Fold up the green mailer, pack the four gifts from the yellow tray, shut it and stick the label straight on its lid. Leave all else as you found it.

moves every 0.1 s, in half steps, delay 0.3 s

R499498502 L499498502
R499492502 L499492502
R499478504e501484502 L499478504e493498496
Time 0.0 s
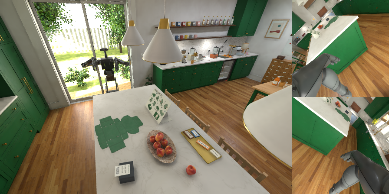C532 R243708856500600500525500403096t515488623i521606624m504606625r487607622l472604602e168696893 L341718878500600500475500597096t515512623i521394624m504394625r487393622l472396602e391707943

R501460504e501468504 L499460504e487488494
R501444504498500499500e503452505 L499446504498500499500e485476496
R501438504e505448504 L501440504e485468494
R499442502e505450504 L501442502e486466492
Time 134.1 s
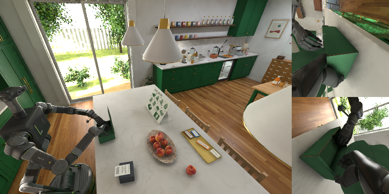C532 R400739460554581523461499592031t515524624i521570625m504570626r487570621l472572609e346717364 L379757508565569531457500590005t512464623i521444624m504444626r487443621l473444609e268730543

R498538499
hold
hold
hold
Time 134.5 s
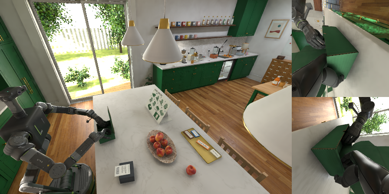C532 R402750458559576526459500591031t515524624i521570625m504570626r487570621l472572609e343722362 L379757508565569531457500590005t512464623i521444624m504444626r487443621l473444609e268730543

Rt500502500i500497500m500497500r500497500l500497500 Lt503484494i500503498l501501500
Rt500504500i500495500m500494500r500495500l500495500 Lt504482493i500504498m500508496
Rt500504500i500495500l500495500 Lt504481493i500505498m500509496
Rt500504500i500495500m500494500r500495500l500495500
Rt500504500i500495500m500494500r500495500l500495500
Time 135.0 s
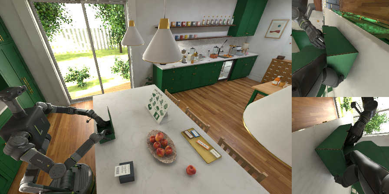C532 R402752458559576526459500591030t515524624i521569625m504569626r487570621l472572609e342723362 L379757508565569531457500590005t512464623i521444624m504444626r487443621l473444609e268730543

Rt500504500i500495500m500494500r500495500l500495500
Rt500504500i500494500m500494500r500495500l500495500
Rt500504500i500494500m500494500r500495500l500495500
Rt499504500i500494500m500494500r500495500l500495500
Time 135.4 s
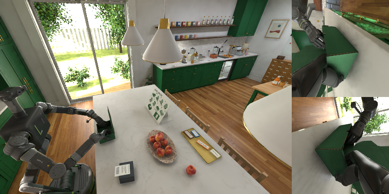C532 R402752458559576526459500591018t515529624i521563626m504561626r487563622l472565609e342723362 L379757508565569531457500590004t512464623i521444623m503445626r487443621l473445610e268730543

Rt499504500i500494500m501499499r500495500l500495500
R500498500t500503499i500497499m501497498r500493500l500493500
Rt501512496i499494497m501495497l500494500
Rt502519492i499491495m500493497r501496499
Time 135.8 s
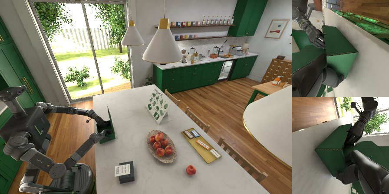C532 R402752458559576526459500591008t515533624i521556626m503556627r487557622l472559609e342723362 L379757508565569531457500590004t512464623i521444623m503445626r487443621l473445610e268730543

Rt502522491i499490495r501495498
Ri499490496m500494498l500498500
Rt502521492l501499500
hold
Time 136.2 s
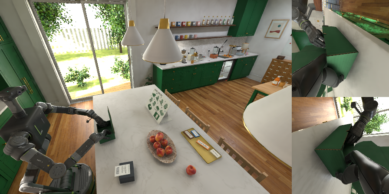C532 R402752459559576526459500591005t515534624i521554625m504554625r487554623l472552609e342723362 L379757508565569531457500590004t512464623i521444623m503445626r487443621l473445610e268730543

Rl501498499
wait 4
Rr501494497l501500500
Lt503481493m501510496r501501500l499501499
L498500499
R499490498 L498494499
R499480498 L498482499
R499464498 L498466499
R498452499 L498454499
R498444499 L496446499
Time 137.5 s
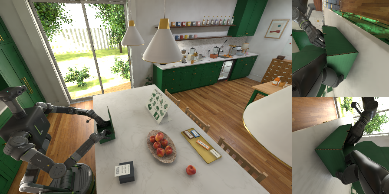C532 R402752459559576526459500591005t515535624i520554625m504554626r487554622l472552609e342722362 L379757508565570531457500590004t511464623i521444623m503444626r488443621l472445609e268730543

R498444499 L496442499m501511495l501500500
R499444498 L498442499
R499446498 L498446499
R499462498 L498464499
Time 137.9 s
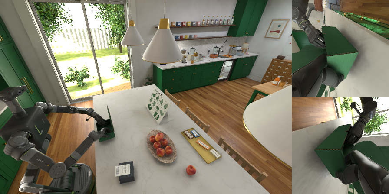C532 R402744459559576526459500591005t515534624i520554625m504554626r487554622l472552609e344720362 L379750508565569531457500590004t511464623i521444624m503444626r488443621l472445609e269727544

hold
hold
Ri500491497
hold
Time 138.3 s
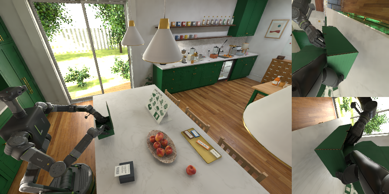C532 R402735458559576527459500591005t515534624i520554625m504554626r487554622l472552609e346716362 L379740508565569531457500590004t511464623i521444624m503444626r488443621l473444609e271724546

B500501500
R498498499 B500504500
B500509500
B499514500
B499518499
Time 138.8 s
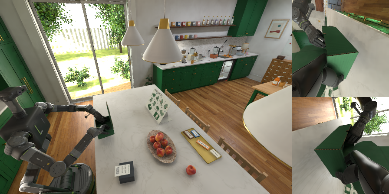C532 R402734458559576527459500591005t515534624i521554625m504554626r487554622l472552609e346716362 L379740508565569531457500590004t511464623i521444624m503444626r488443621l473444609e271724546

Lm502512494 B499523499
B499528499
B498532500
B498536499
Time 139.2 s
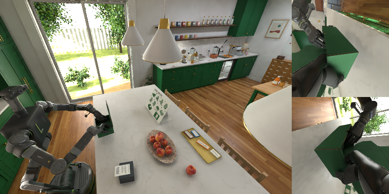C532 R399734464559576526459500591005t515534624i521554625m504554626r487554622l472552609e344716367 L377740513565569531457500590004t511464623i521444624m503444626r488443621l473444609e269724551

B498540499
B498545499
B497548499
Ri499492496m500495498r502493497 B497552499
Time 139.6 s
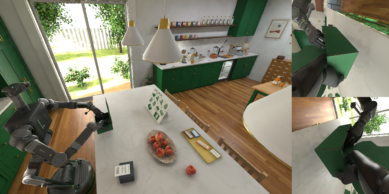C532 R394734476559576526459500591005t515534624i521554625m504554626r487554622l472552609e339716378 L372740526565569531458500591004t512464623i521444624m505444626r488443621l473444609e265724563

B497555499
B498559499
B497560498
Ll501500500 B497563498
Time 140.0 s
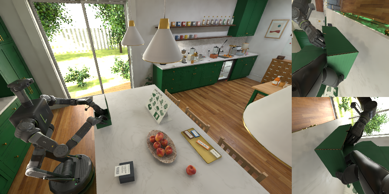C532 R387734492559576526459500591005t515534624i521554625m504554626r487554622l472552609e331716396 L365740541565569531458500591004t512464623i521444624m505444626r488443621l473444609e257724581

B497565499
Ll499500500 B497567499
B497569498
B497570498
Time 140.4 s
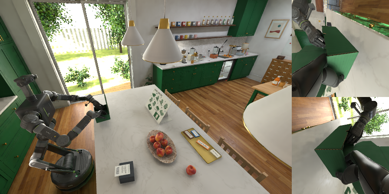C532 R377734518559576526460500591005t515534624i521554625m503554626r488554622l472552609e321716419 L355740568565569530458500591004t512464623i521444624m505444626r488443621l474444609e248724604

B496572499
B496572499
B496573498
B497572498
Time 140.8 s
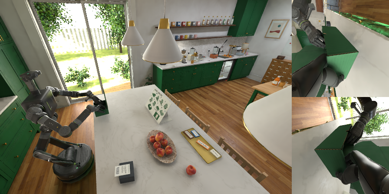C532 R366734544559576526460500592005t515535624i521554625m503554626r488554622l472552609e310716445 L344740594566569530459500591004t512464623i521444624m505444626r488443621l472444609e238724631

B497572498
B497571499
B496571498
B496569498
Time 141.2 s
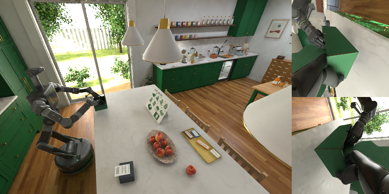C532 R355734572560576525460501592005t515535624i521554625m503554626r488554622l472552609e299716473 L333740622566569530459500591004t512464623i521444624m505444626r488443621l472444609e227724659

B497568498
B497566499
Rt503520493i500493498r500493496l500498499 B497564499
B497561499
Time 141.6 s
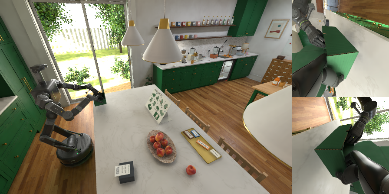C532 R345734595560576525461501592005t515534624i521554625m503554626r488554622l472552609e287716500 L324740645566569529460500591004t512464623i521444624m505444626r488443621l472444609e217724686

B497558499
B497556499
B498552498
B498549498
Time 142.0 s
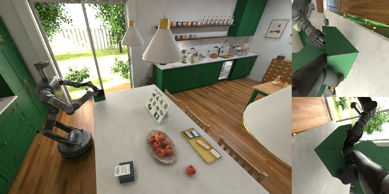C532 R335734623560576525461501592005t516534624i522554625m503554626r487554622l472551609e278716525 L314740673566569529460500592004t512464623i521444624m505444626r488443621l472444609e208724711

B498546499
B498542500
B498537499
Rm501496498l502499500 B498533499
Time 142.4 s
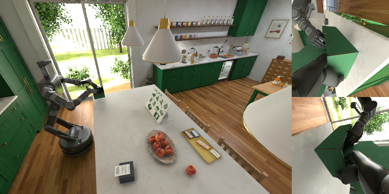C532 R327734643560576524462501592005t516534624i522554625m503554626r487554622l472551609e269716546 L306740692566569529460500592004t512464623i521444624m505444626r488443621l472444609e200724732

B498529499
B499524500
B499520500
B499515500
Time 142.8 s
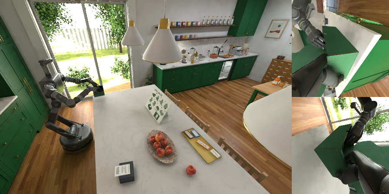C532 R322734657560576524462501592005t516534624i522554625m504554626r487554622l472551609e263716560 L301740707566569529460500592004t512464623i521444624m505444626r488443621l472444609e195724747

Lt504481493m500513493l500501500 B499511499
hold
B500503498
B500505494
